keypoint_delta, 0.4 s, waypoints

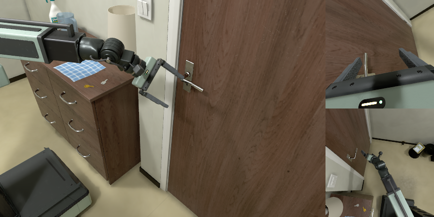R 54 518 717, 80 60 3, -46 64 -62, 110. Camera 1572, 2 64 76, 100 -3 0

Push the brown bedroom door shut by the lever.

R498500498497504496501497502
